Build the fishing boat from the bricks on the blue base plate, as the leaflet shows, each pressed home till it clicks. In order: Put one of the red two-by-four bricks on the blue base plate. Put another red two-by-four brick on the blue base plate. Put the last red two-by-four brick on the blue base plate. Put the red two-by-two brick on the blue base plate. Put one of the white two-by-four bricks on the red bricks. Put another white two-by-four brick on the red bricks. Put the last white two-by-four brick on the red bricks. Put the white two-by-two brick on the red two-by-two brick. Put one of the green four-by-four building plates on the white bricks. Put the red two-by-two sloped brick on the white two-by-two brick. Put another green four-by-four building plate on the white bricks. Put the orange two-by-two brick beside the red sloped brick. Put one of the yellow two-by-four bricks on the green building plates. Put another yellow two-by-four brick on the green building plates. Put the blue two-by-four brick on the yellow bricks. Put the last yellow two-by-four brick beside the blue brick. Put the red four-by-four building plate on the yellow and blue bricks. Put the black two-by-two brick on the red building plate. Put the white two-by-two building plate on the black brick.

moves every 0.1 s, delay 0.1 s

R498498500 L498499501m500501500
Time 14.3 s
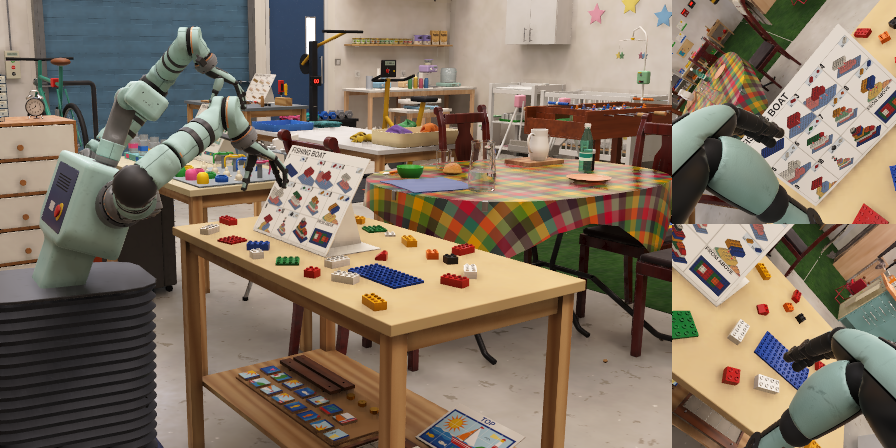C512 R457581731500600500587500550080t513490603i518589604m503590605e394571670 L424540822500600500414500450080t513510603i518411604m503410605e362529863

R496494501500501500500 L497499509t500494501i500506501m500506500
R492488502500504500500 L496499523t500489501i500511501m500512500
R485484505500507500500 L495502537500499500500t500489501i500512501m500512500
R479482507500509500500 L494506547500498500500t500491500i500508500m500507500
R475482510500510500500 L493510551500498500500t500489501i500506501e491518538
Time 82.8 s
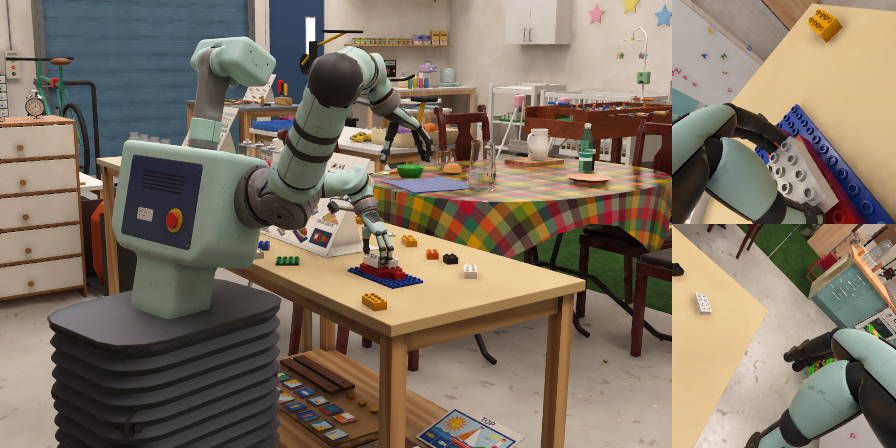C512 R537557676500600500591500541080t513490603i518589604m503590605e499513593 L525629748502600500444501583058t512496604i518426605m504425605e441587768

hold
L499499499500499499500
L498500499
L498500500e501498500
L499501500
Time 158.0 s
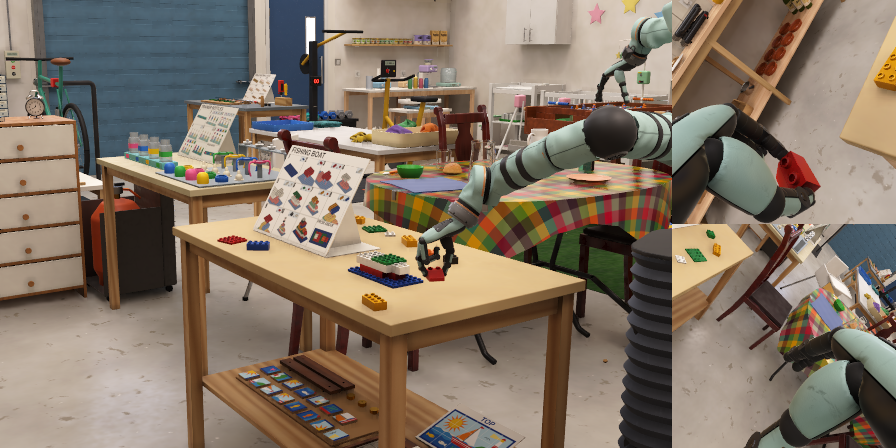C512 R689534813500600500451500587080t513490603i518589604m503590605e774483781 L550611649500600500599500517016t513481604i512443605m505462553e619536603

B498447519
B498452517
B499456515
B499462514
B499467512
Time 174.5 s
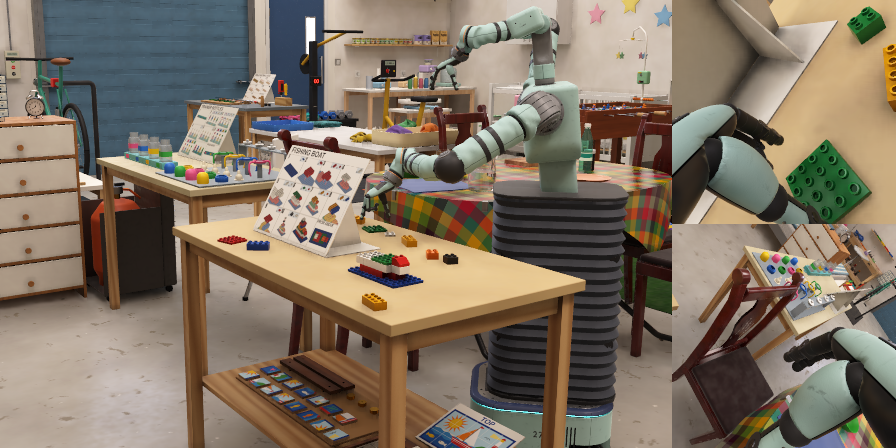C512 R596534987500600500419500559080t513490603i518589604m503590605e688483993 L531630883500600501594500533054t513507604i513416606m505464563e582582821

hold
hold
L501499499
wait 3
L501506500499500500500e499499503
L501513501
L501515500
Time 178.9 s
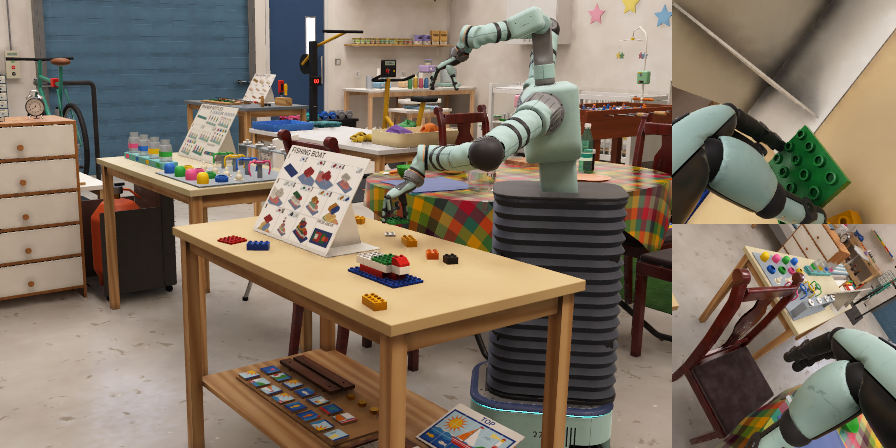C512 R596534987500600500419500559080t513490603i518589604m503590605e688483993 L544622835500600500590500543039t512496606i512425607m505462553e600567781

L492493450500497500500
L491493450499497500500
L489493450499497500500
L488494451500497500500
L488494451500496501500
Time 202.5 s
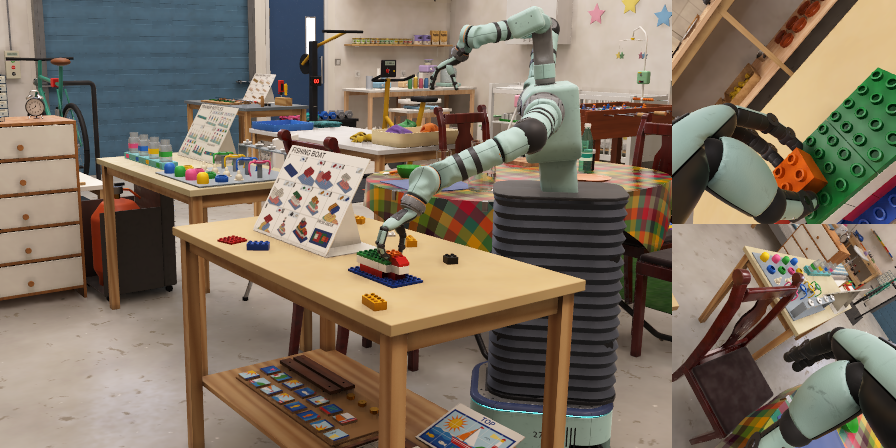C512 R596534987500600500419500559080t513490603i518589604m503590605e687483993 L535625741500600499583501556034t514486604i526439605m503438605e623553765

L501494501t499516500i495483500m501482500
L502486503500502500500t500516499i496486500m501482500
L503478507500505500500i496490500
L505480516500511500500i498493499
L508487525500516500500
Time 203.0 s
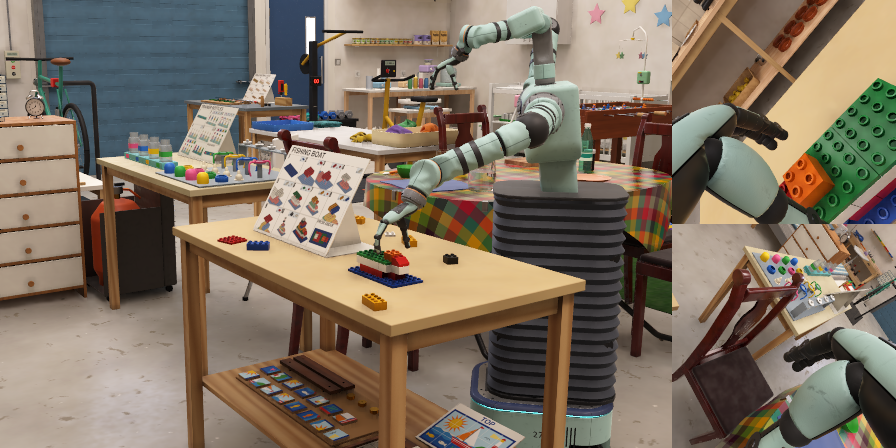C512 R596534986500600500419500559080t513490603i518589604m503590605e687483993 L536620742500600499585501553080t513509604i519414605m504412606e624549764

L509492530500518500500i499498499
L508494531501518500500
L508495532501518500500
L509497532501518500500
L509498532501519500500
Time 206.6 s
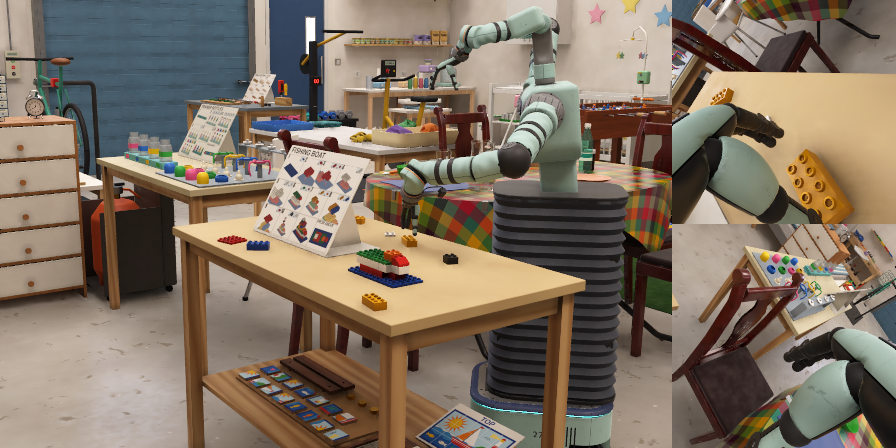C512 R596534987500600500419500559080t513490603i518589604m503590605e687483993 L555630835500600500517500402080t513510603i518411604m504410606e615570773

hold
L500502499t500498501i500507502m500503500
L499506498501500500500t500496501i500509501m500505499
L500508498t500496501m500504500
L501509499t500495501i500504500m500505500
L501509500i500505500m500505500
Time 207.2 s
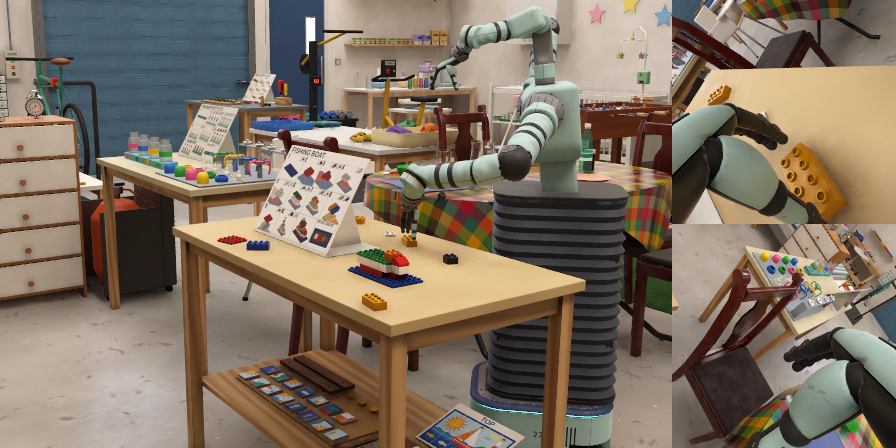C512 R596534987500600500419500559080t513490603i518589604m503590605e687483993 L555634834500600501517501402077t513507604i517420605m504415605e616572773

L501507501t500497500i500505500m500505500
L501504501t500497500i500505500m500505500
L500502500i500505500m500505500
L500501500t500498499i500505500m500505500
L501500500t500497500i500505500m500505500
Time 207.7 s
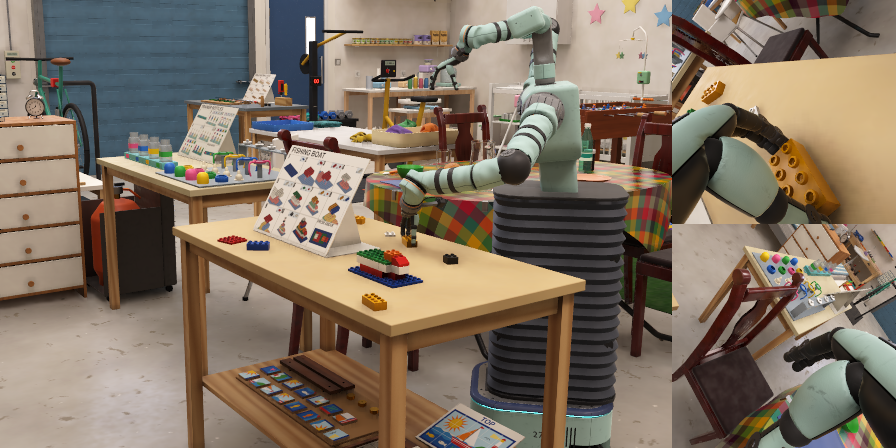C512 R596534987500600500419500559080t513490603i518589604m503590605e687483993 L555637834500600501517501402065t513502605i517427605m504423605e616575774

L501500500t500501500i501500500m500505500
L501498500t500501500i500499500m500505500
L501487499500499500500m500505500
L500475497500496500500m500505500
L497473491500491500500t500492501i500505500m500501500
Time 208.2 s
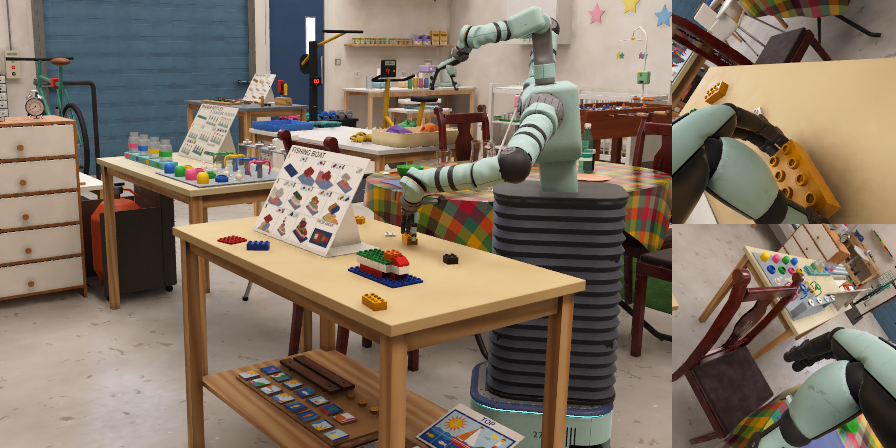C512 R596534987500600500419500559080t513490603i518589604m503590605e687483993 L555636834500600501518501402063t513503604i518427605m504429605e616574774

L494477483500485500500t500483501i500510499m500502499
L493482478500482500500t500477501i500513499m500505499
L492486476500482500500m500507499
L491489475500482500500t501479500i500513499m500508499
L491489474500481500500t501480500
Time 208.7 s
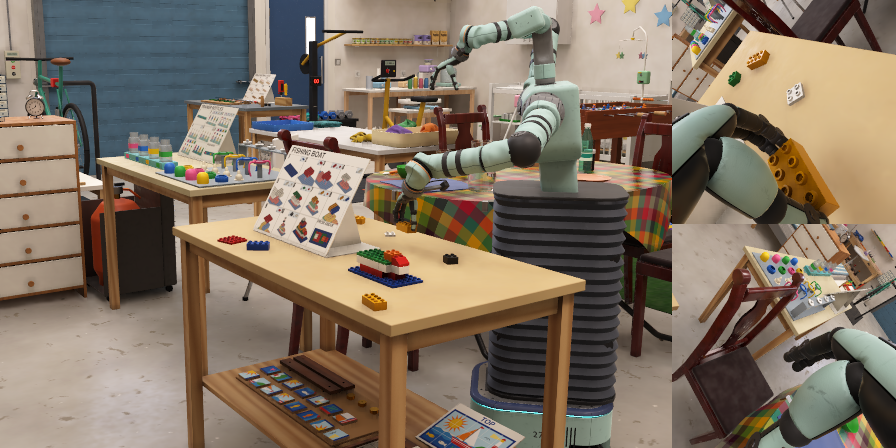C512 R596534987500600500419500559080t513490603i518589604m503590605e687483993 L551625825500600500544500410058t512500605i518429605m504428605e620563768

L491489474500482500500
L491490474500482500500
L491491474500482500500
L491490475500482500500
L490490474499482500500
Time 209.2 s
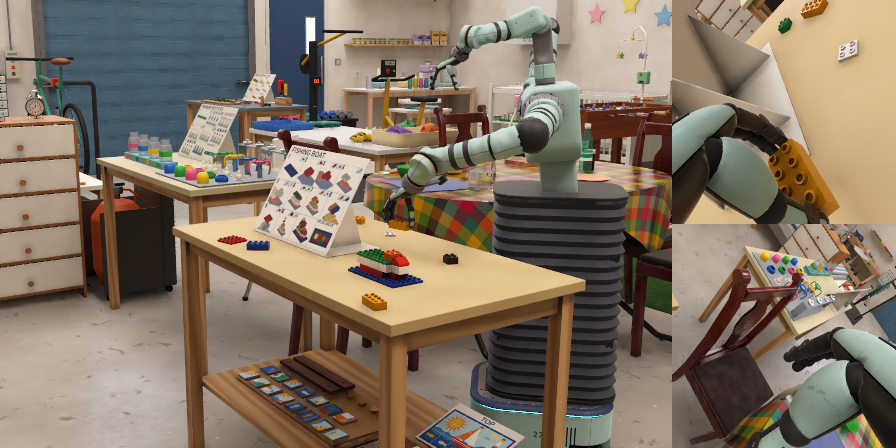C512 R596534987500600500419500559080t513490603i518589604m503590605e687483993 L545619809500600501575500433058t513500605i518429605m504429605e624553765

L490491474499481500500
L490492474499481500500
L490493474500482501500
L491493474500482501500
L492495473499482500500
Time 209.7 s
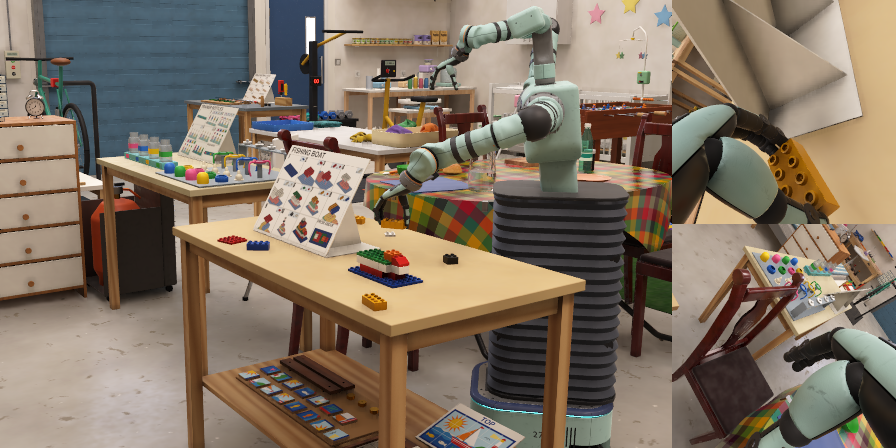C512 R596534987500600500419500559080t513490603i518589604m503590605e687483993 L539616794500600501593500464058t513500605i518429605m504429605e625546764

L492495472499482500500
L493496473500482500500
L494497473500482500500
L494497472499482500500
L495497472499481500500
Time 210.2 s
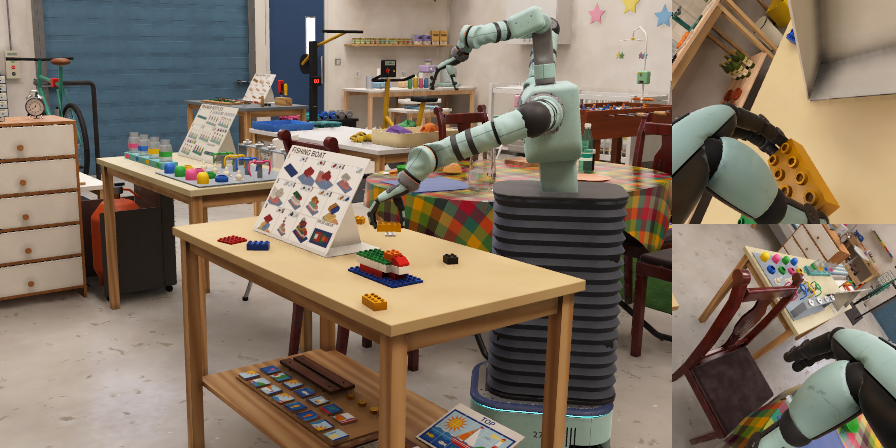C512 R596534987500600500419500559080t513490603i518589604m503590605e687483993 L534615778500600501600500498058t513500605i518429605m504429605e625543764

L495497472499481501500
L495497472499482501500
L495498472499482500500t502480500i499513499
L495499472499482500500
L495500472500482500500
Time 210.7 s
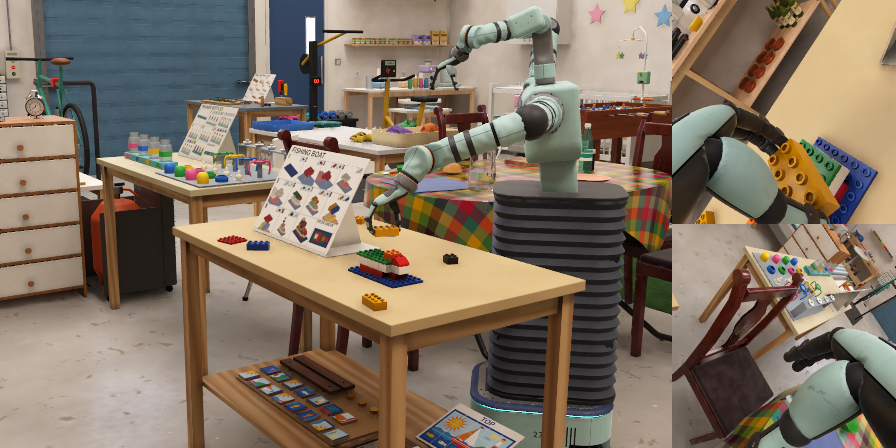C512 R596534987500600500419500559080t513490603i518589604m503590605e687483993 L531614764500600501596500530058t513500605i518429605m504429605e623545765

L495502474500482500500
L496503477499484500500
L498502487499491500500
hold
hold
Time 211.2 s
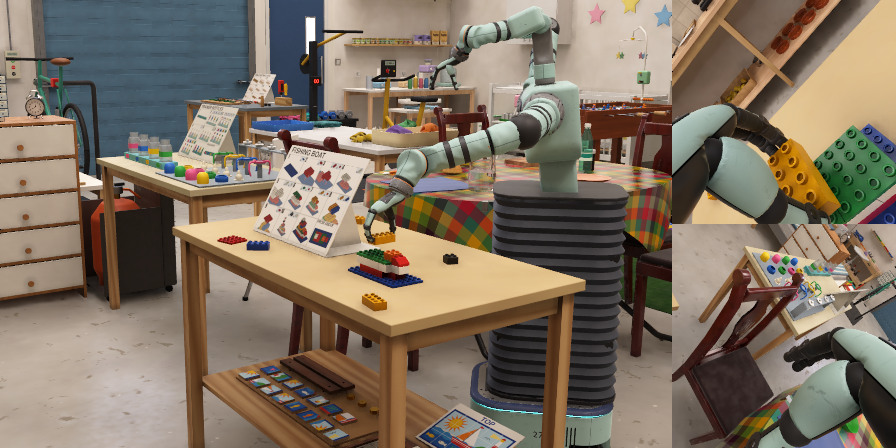C512 R596534986500600500419500559080t513490603i518589604m503590605e687483993 L528616751500600501583499556058t514500605i517429605m504429605e619551766

L502497501499500500500
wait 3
Lt500480500
hold
L501497501
hold
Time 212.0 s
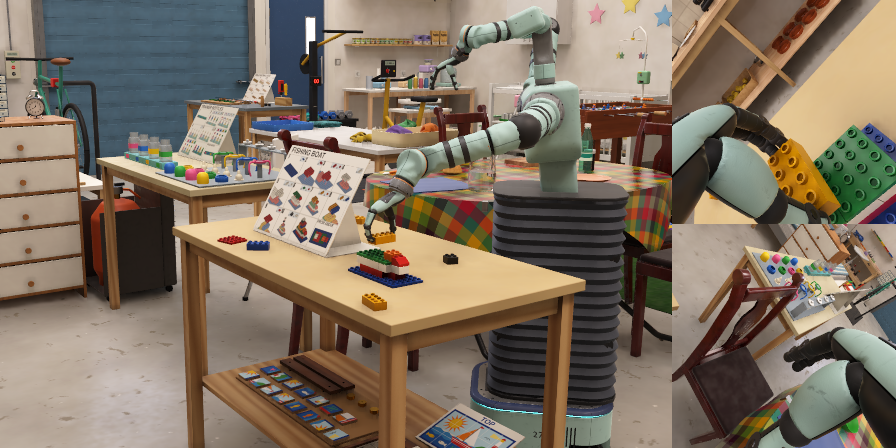C512 R596534986500600500419500559080t513490603i518589604m503590605e687483993 L529616751500600500583500556058t514500605i517429605m504429605e619551766

hold
hold
L500502500501501502500
L500506499502501503500t499480500
L501508500
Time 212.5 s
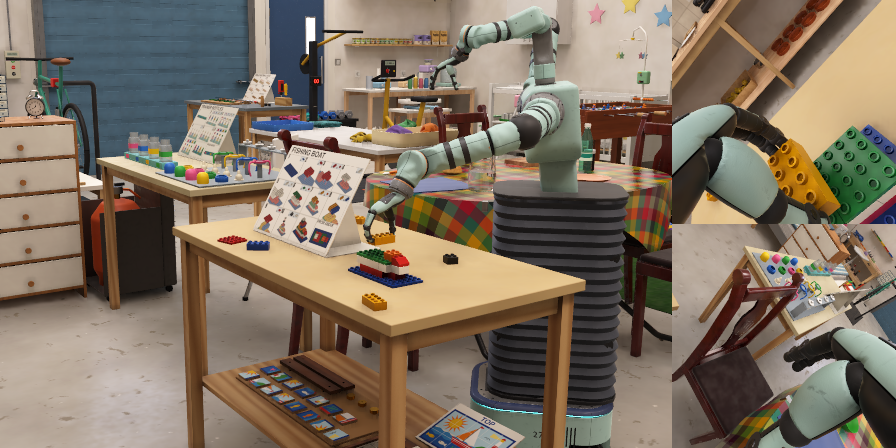C512 R596534987500600500419500559080t513490603i518589604m503590605e687483993 L528617751499600501583500555058t513500605i517429605m504429605e620551766

L501509501
L501509501
L501508501
L501505501
L501502501
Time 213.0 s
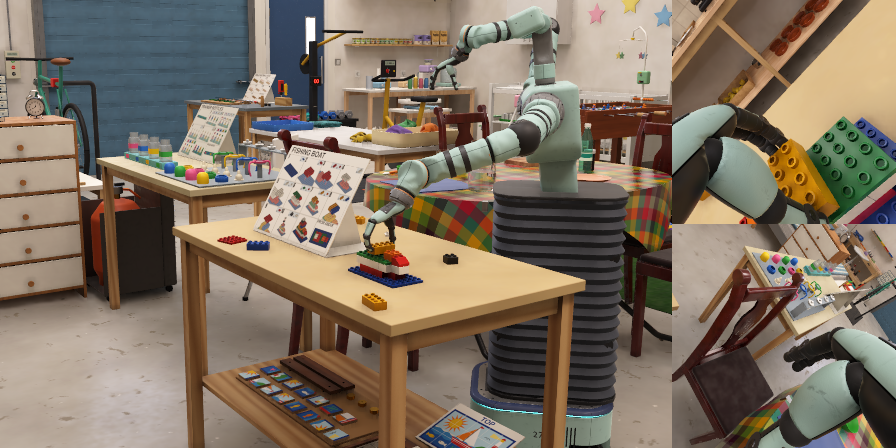C512 R596534986500600500419500559080t513490603i518589604m503590605e687483993 L528622751498600502583501555058t512500605i517429605m504429605e619555767

hold
hold
hold
L500498500500500501500
L500498500500499501500
L501499501
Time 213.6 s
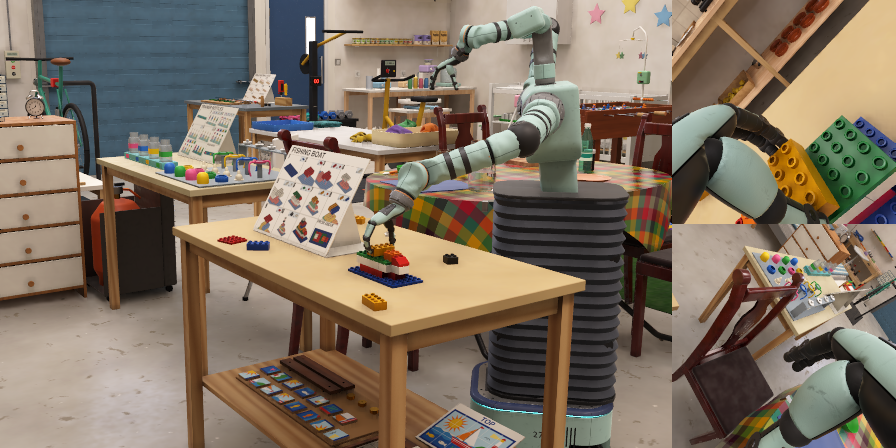C512 R596534986500600500419500559080t513490603i518589604m503590605e687483993 L528623751497600502583501555058t512500605i517429605m504429605e619556767

hold
L501500501
L501501501
hold
hold
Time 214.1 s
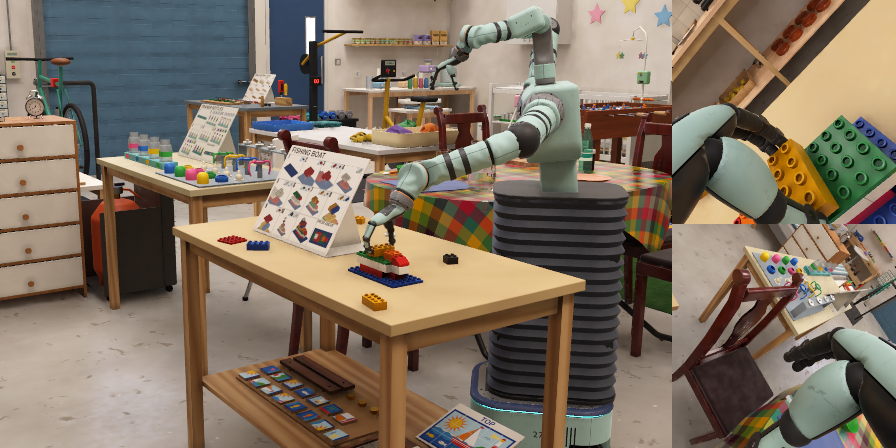C512 R596534987500600500419500559080t513490603i518589604m503590605e687483993 L528624751497600502583501556058t512500605i517429605m504429605e619557767

hold
L501498500
L502497500
Lt502481500
L501497501
L501498501
hold
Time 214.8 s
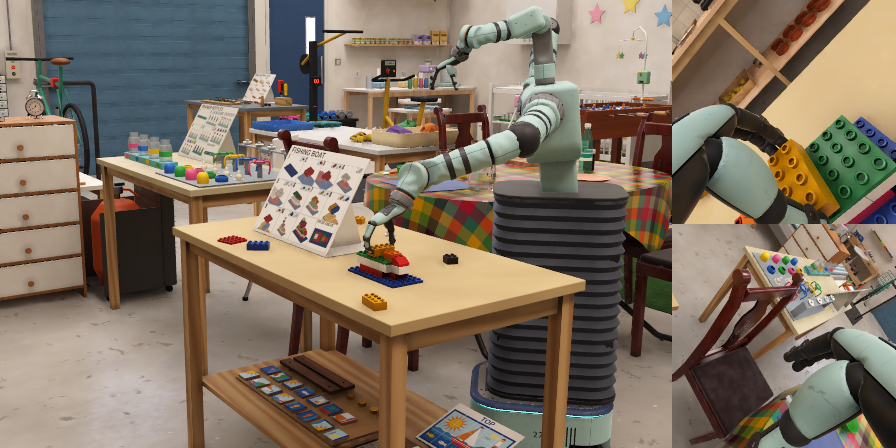C512 R596534986500600500419500559080t513490603i518589604m503590605e687483993 L528624751497600502583501556058t513500605i517430605m504429605e619556767

L501500501
L501501501
hold
hold
L501502501t501476499i500516498m500509499
L501505501t502462495i500524496m500513498
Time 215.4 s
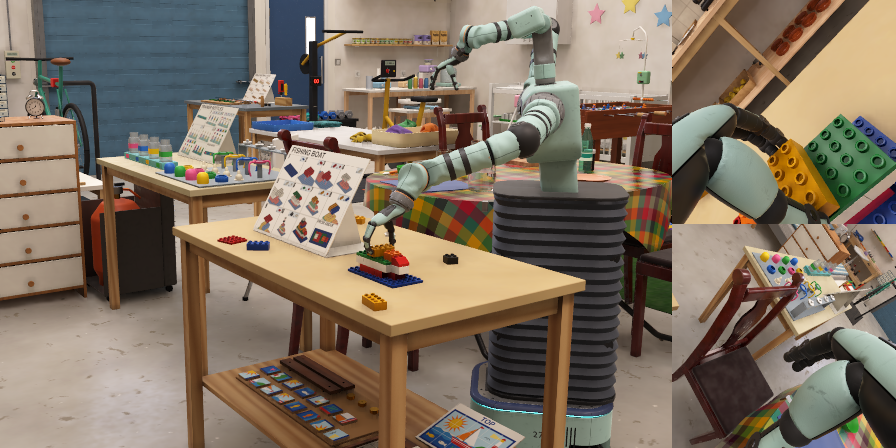C512 R596534987500600500419500559080t513490603i518589604m503590605e687483993 L528624751497600502583501556058t513500605i517430605m504429605e619557767

L501508500t502459494i500526495m500514497
L501511500t502459493m500515497
L501514500i499526494
L501517500t503458492m500514497
L501516500
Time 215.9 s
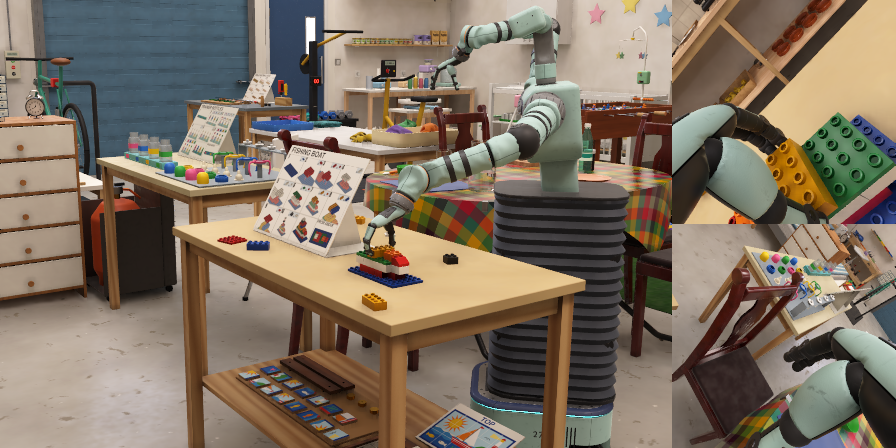C512 R597534987500600500419500559080t513490603i518589604m503590605e687483993 L528625751496600502583502556057t512500605i518430605m503430605e618558768

hold
hold
hold
L502511500t501478500i500513499m500507500
L502507500t500499500i500500501m500500501
L501504500t500501500i500499500m500499500
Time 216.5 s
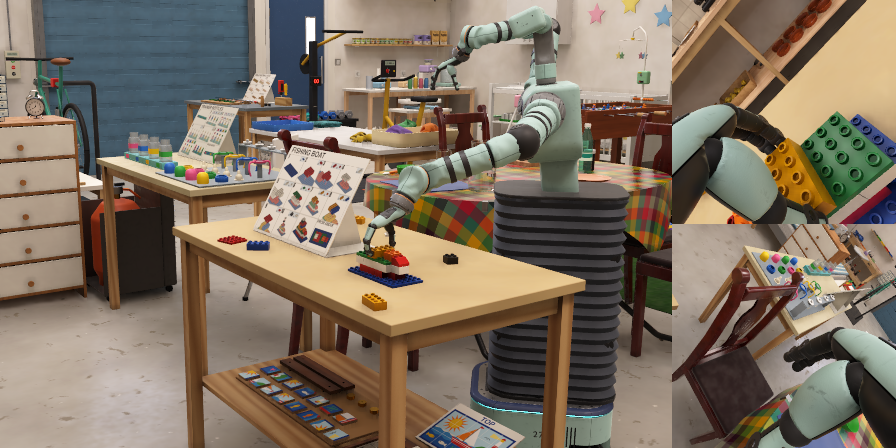C512 R597534987500600500419500559080t513490603i518589604m503590605e687483993 L528626751496600502583502556058t512500604i517429605m503429605e618559768

L501500499t500502500i500499500
L502495500t500502500m500499499
L502494501t500501500i500498500m500497500
L502494501t500506499i500489500m500489500
Lt501508499i500487500m500484501
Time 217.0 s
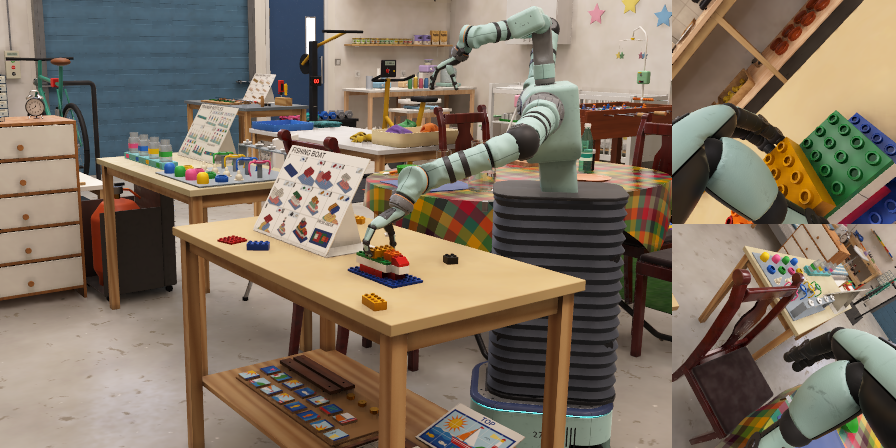C512 R596534986500600500419500559080t513490603i518589604m503590605e687483993 L528626751497600502583501556065t512504604i517426605m503426605e619558767

L501497500i500489499
L501495501i501493499
L501484503
L503476508t500499500
L506479525
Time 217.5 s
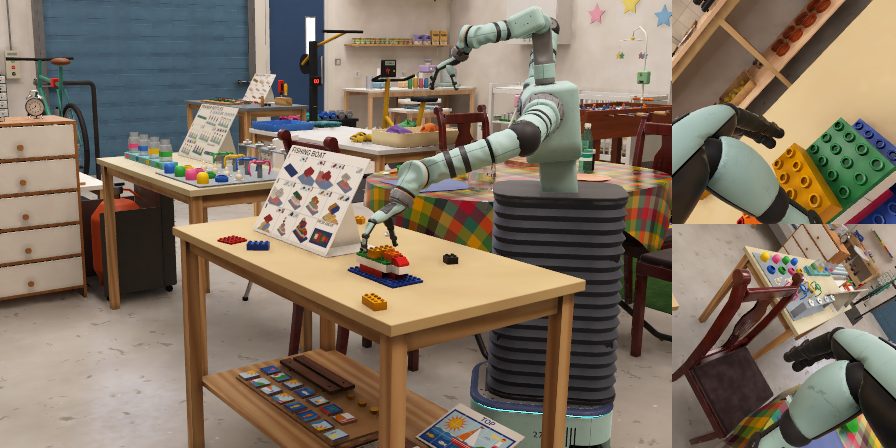C512 R596534986500600500419500559080t513490603i518589604m503590605e687483993 L528623751497600502583501556080t513511603i518411604m503411606e620555767

L509486542
L511492551
L511497553
L510499552
L510499552
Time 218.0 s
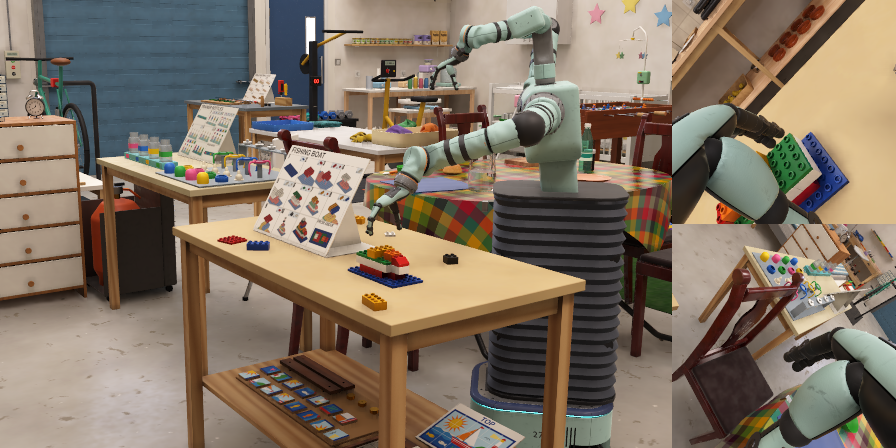C512 R596534987500600500419500559080t513490603i518589604m503590605e687483993 L533616776497600501583502556080t513510603i518411604m503411606e621549765

L511500553
L511500553501502500500
L511500553500507500500
L511501552500511499500e487514508
L510502552500514499500
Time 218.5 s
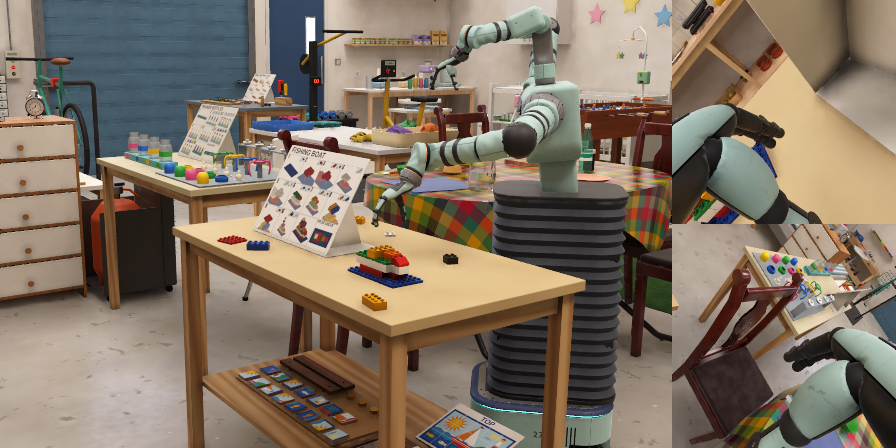C512 R596534987500600500419500559080t513490603i518589604m503590605e687483993 L538617802496600502585502552080t513510603i518411604m503411606e617557768

L510501552500516499500
L510501552500517499500
L510501552500518499500
L510502552500518500500
L508502551500518500500
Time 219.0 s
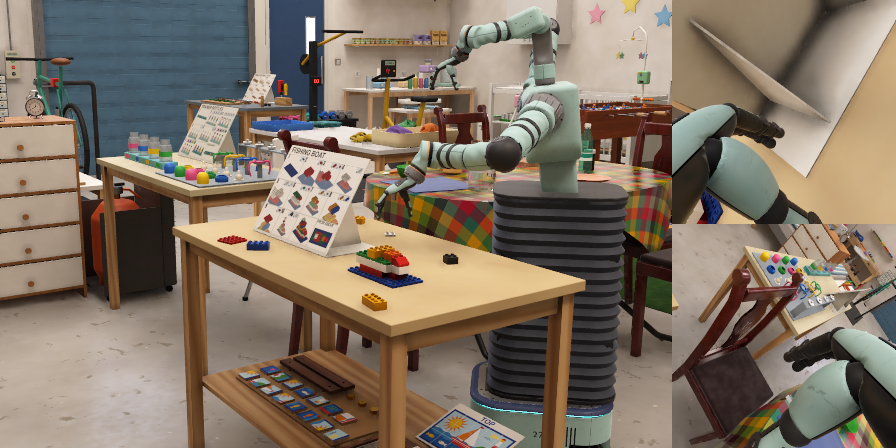C512 R596534987500600500419500559080t513490603i518589604m503590605e687483993 L543619833499600501598501521080t513510603i518411604m503411606e609567774

L500503551500518500500
L492505550500518499500
L486506549500518499500
L482505548500518500500
L481505547500517501500
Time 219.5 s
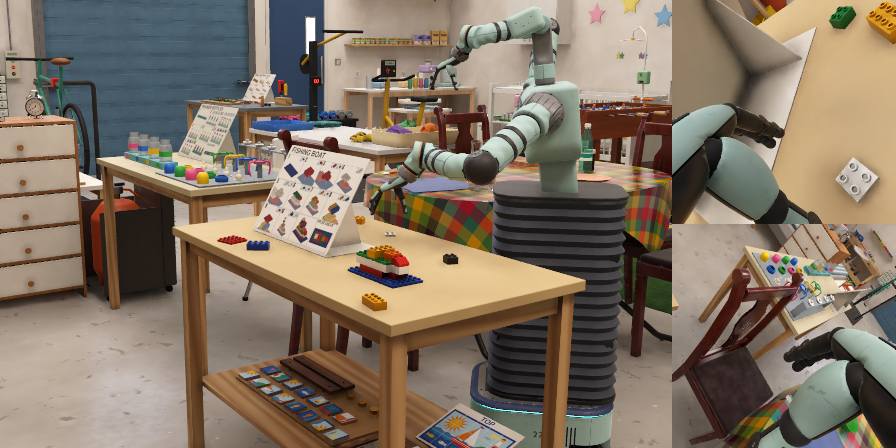C512 R596534987500600500419500559080t513490603i518589604m503590605e687483993 L540622861500600500599500486080t513510603i518411604m503411606e597578789

L480505547500516501500
L479505547501512500500
L479505547501509500500
L479506547
L479506546
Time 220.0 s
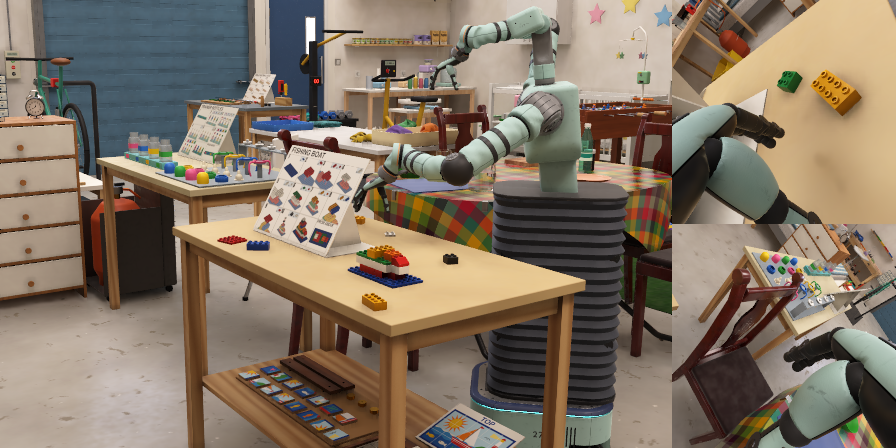C512 R596534987500600500419500559080t513490603i518589604m503590605e688483993 L528626888500600500593499463080t513510603i518411604m503411606e585582811

L480505546
L480505545e489493551
L483505537
L487503528
L493501515
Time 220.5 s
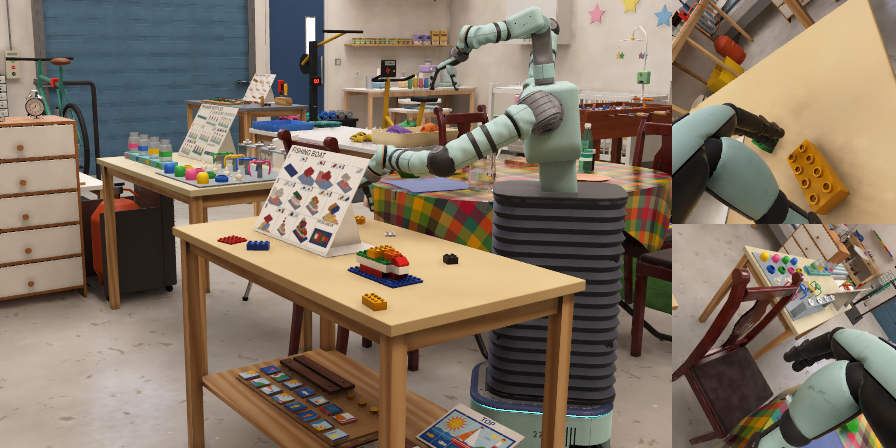C512 R596534987500600500419500559080t513490603i518589604m503590605e688483993 L517629912500600500593499463080t513510603i518411604m503411606e579580838

hold
L499499498
hold
hold
hold
hold
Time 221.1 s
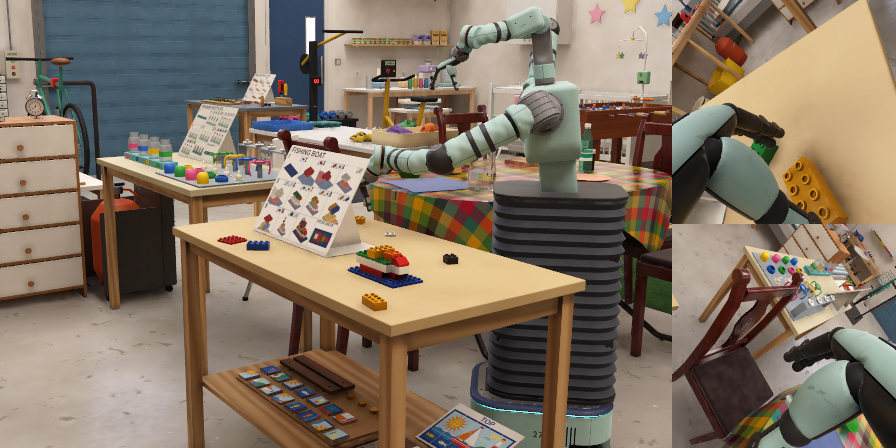C512 R596534987500600500419500559080t513490603i518589604m503590605e688483993 L516630914500600500593500463080t513510603i518411604m503411606e578579843

L501499498
L501499497
hold
hold
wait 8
L500499494500501500500
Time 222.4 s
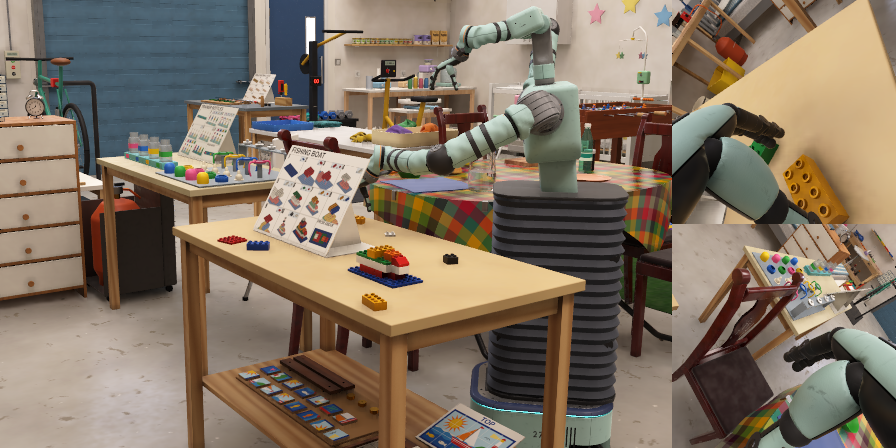C512 R596534987500600500419500559080t513490603i518589604m503590605e688483993 L516630914500600500593500463080t513510603i518411604m503411606e579580843

L500499490
L501498493500501500500
hold
hold
hold
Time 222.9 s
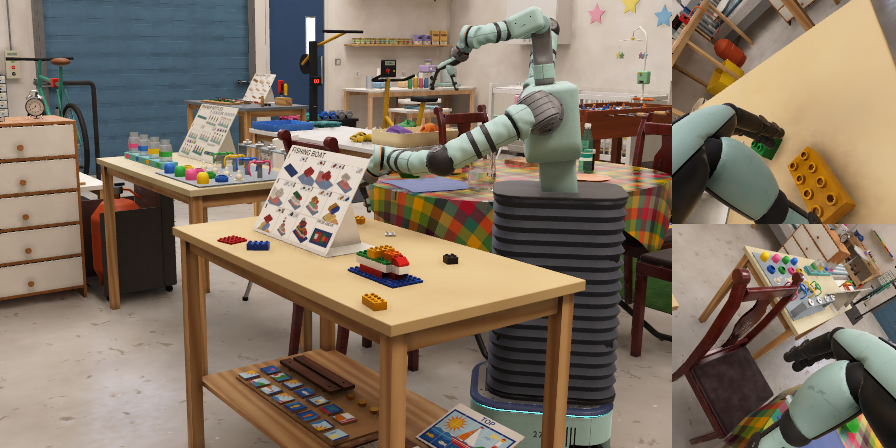C512 R596534987500600500419500559080t513490603i518589604m503590605e688483993 L516630911500600500592500462080t513510603i518411604m503411606e579580840

hold
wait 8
L501505499t500491502i500504501m500503500
L501512499500499500500t500490502i500505501m500504500
L501514500t500491501i500505501m500504500
L502512500t500495500i500505500m500504500
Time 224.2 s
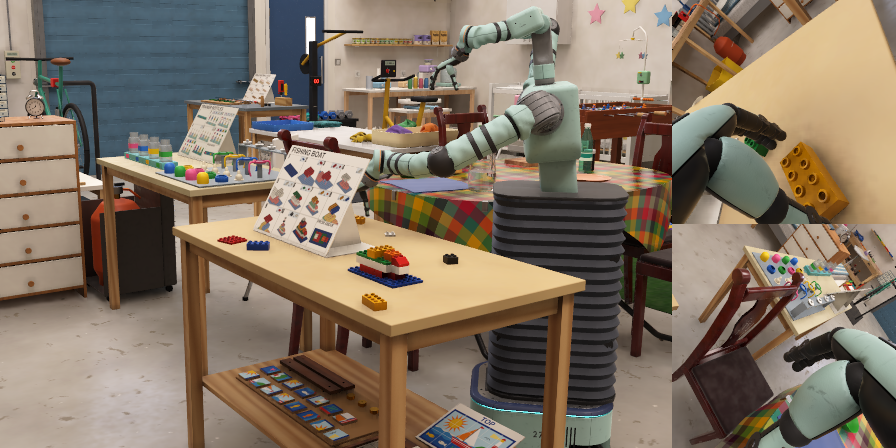C512 R596534987500600500419500559080t513490603i518589604m503590605e688483993 L516634911500600500593500463075t513503605i518416605m503414606e579581841

L502507499t500497500i500505500m500504500
L501503499t500496500m500504500
L500501499t500495500i500504500m500504500
Lt500495500i500504500m500504500
L501499499t500496500i500504500m500505500
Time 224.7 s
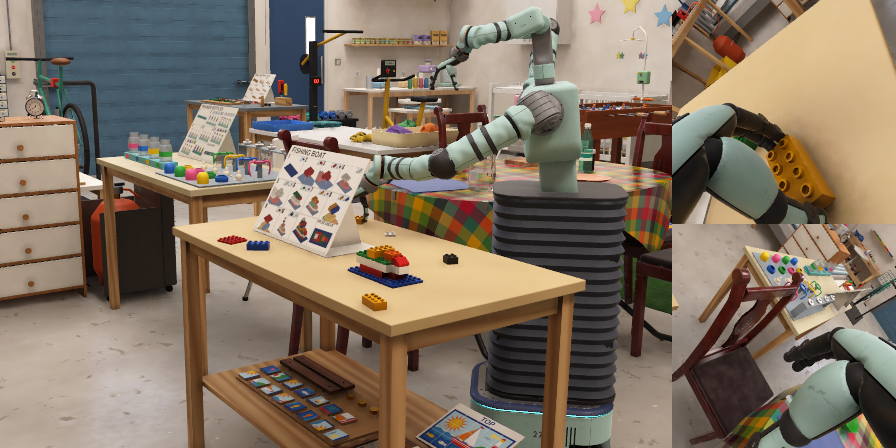C512 R596534987500600500419500559080t513490603i518589604m503590605e688483993 L516638912500600500593500463063t513496605i518422605m503420606e580582843

L501498499t500501500i500499500m500505500
L502486499m500505500
L503472496501499500500t500493500i500505500m500501500
L511466485500497500500t500483499i500510500m500502499
L520466474500496499500t501477498i500514500m500504499
L527470466500495499500m500506499e503498458
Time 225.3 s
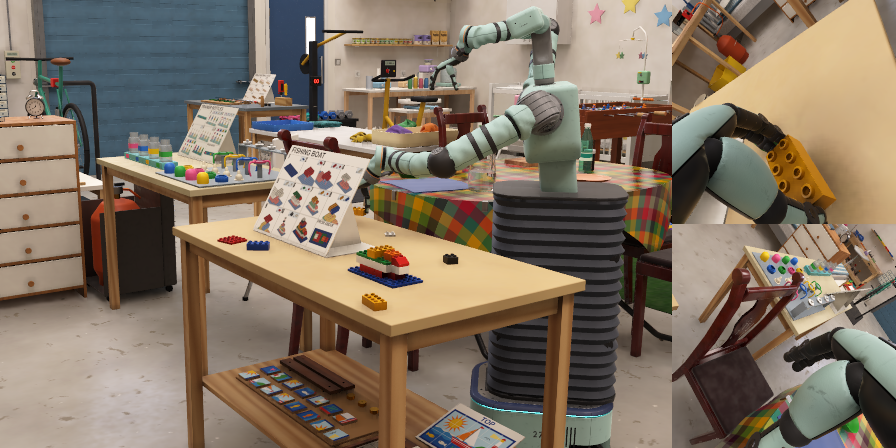C512 R596534987500600500419500559080t513490603i518589604m503590605e688483993 L517630910500600500593500464060t513496605i518424605m503423606e579581837

L531475462500494500500t501479498i499514500m500508500e506498457
L534479461500494500500e509499458
L535481462499494499500
L533482461499494498500
L531485461499495498500
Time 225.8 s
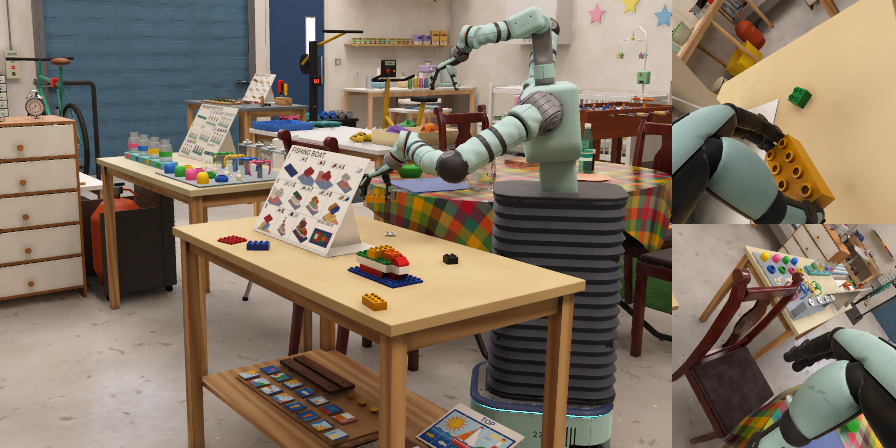C512 R596534987500600500419500559080t513490603i518589604m503590605e688483993 L535615889499600501597501475058t513494604i518424605m503423605e583581813

L526492466499495499500
L520498474499496499500
L511500485
hold
hold
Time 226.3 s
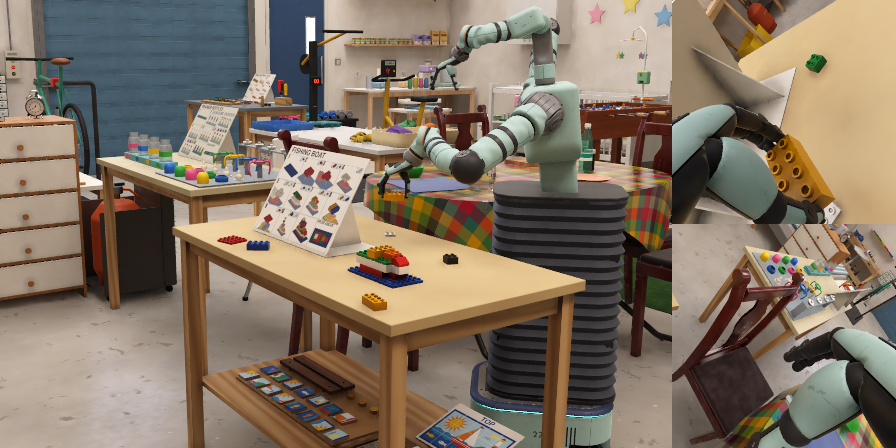C512 R596534987500600500419500559080t513490603i518589604m503590605e688483993 L546612874500600500598500482058t513495604i518424605m503423605e590579798

hold
hold
hold
L502498500
hold
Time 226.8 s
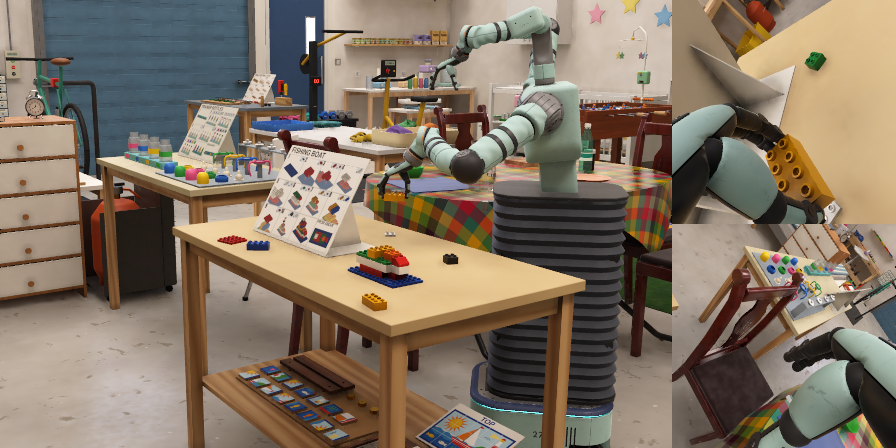C512 R596534987500600500419500559080t513490603i518589604m503590605e688483993 L546612874500600500598500482058t513495604i518424605m503423605e590579798

hold
hold
B499501499
B496503497
B491507495
B486511492
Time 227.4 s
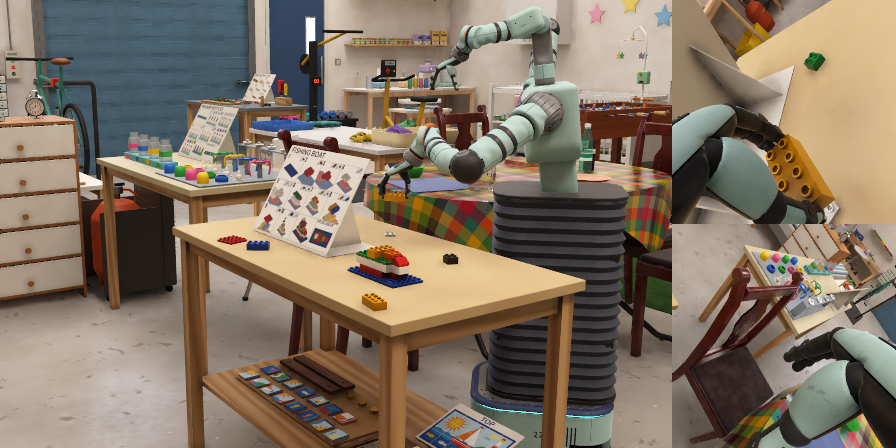C512 R597534987500600500420500560080t513490603i518589604m503590605e689483992 L547612874500600500598499481058t513495604i518424605m503423605e590579798

B481515489
B476518487
B472522485
B469525482
B465528479
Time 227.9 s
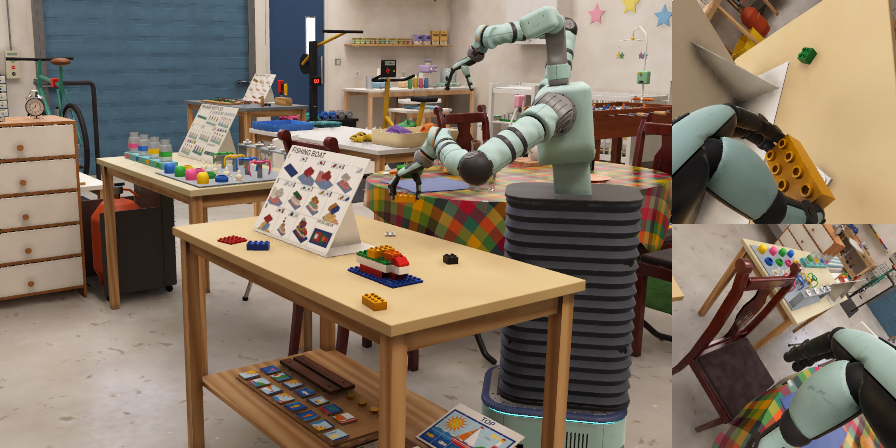C512 R611534979500600500422500563080t513490603i518589604m503590605e703483980 L556612868500600500597500477058t513495604i518424605m503423605e596578790

B461531477
B457535476
B454537474
B452539472
B450541471
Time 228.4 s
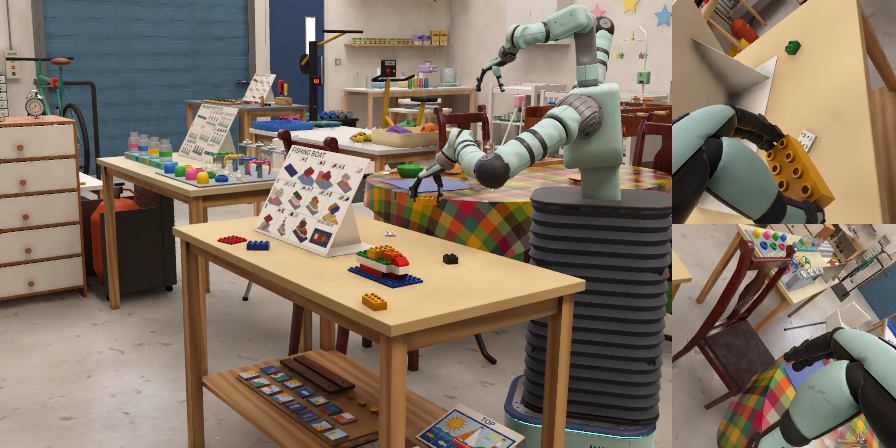C512 R637534962500600500428500570080t513490603i518589604m503590605e728483955 L572612857500600500595500469058t513495604i518424605m503423605e605578776

B448542470
B447543469
B445545468
B444545468
L501498498501500500500 B444546468
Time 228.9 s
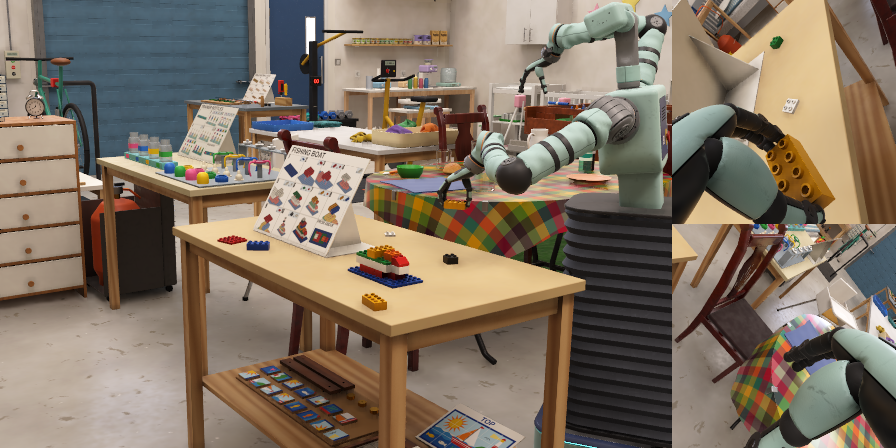C512 R668534936500600500437500578080t513490603i518589604m503590605e758483919 L591612839500600499591500458058t513495604i518424605m503423605e614579755

B445546468
B445545468
B445544468
B447543469
B449542470
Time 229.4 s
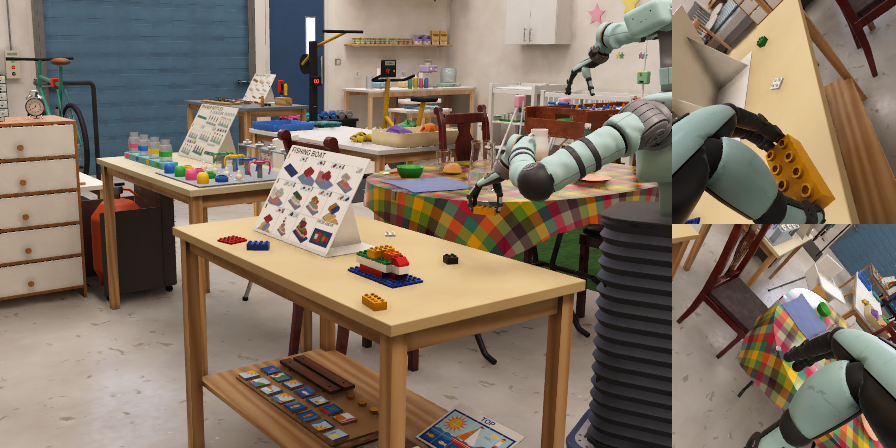C512 R697534904500600500447500585080t513490603i518589604m503590605e784483876 L610612818500600500585500447058t513495604i518424605m503423605e622579732

B451540471
B453538473
B456536475
B459533477
B462530478
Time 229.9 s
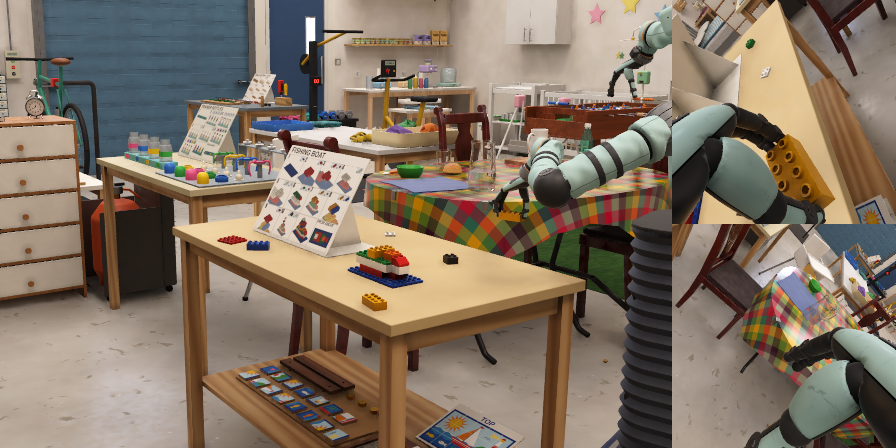C512 R720534874500600500457500590080t513490603i518589604m503590605e803483837 L623612798500600500578500438058t513495604i518424605m503423605e626579711

B466527480
B470524483
B475520486
B479517488
B483513490
